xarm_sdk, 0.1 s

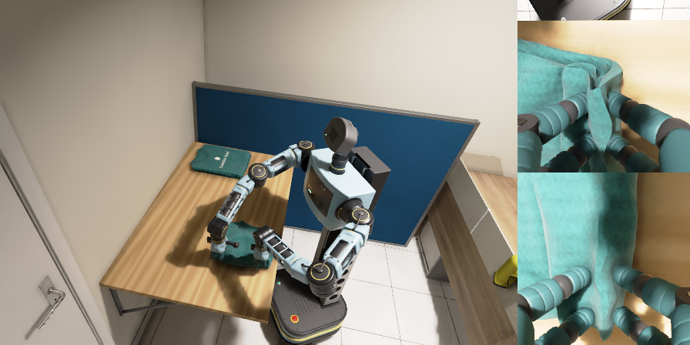R 549 -28 48, -8 -15 -99, 49 85 -17, 16, tips 18 -17 130, 19 15 129, -19 15 129, -19 -15 129. L 382 68 60, -9 -15 -98, 49 85 -18, 5, tips 19 7 131, 19 -15 132, -19 -10 132, -19 8 132. Base. Camera 767 847 1259, -31 -72 -62, -94 33 8
right.set_servo_cartesian([549.1, -28.3, 47.7, -170.2, 0.2, 149.9])
right.set_gripper_position(120)
right.move_thumb(18.3, -17.0, 129.8)
right.move_index(18.6, 14.9, 129.2)
right.move_middle(-18.6, 14.8, 129.5)
right.move_ring(-18.6, -15.1, 129.3)
left.set_servo_cartesian([382.1, 68.2, 60.2, -169.8, -0.1, 149.9])
left.set_gripper_position(41)
left.move_thumb(18.9, 6.7, 131.4)
left.move_index(18.6, -14.8, 131.9)
left.move_middle(-18.6, -10.2, 132.5)
left.move_ring(-18.6, 8.0, 132.4)
base.move(0.0, 0.0, 0.0)

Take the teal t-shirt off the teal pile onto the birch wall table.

right.set_servo_cartesian([549.6, -28.0, 43.8, -170.2, 0.2, 150.0])
right.set_gripper_position(0)
right.move_thumb(18.3, 11.0, 114.8)
right.move_index(18.6, -23.1, 103.2)
right.move_middle(-18.6, -23.2, 103.5)
right.move_ring(-18.6, 22.9, 103.3)
left.set_servo_cartesian([382.2, 68.3, 60.2, -169.9, -0.1, 149.9])
left.set_gripper_position(0)
left.move_thumb(18.7, -24.2, 109.8)
left.move_index(18.6, 30.6, 98.1)
left.move_middle(-18.6, 33.2, 96.0)
left.move_ring(-18.6, -35.3, 95.0)
base.move(-0.1, -0.1, 0.0)
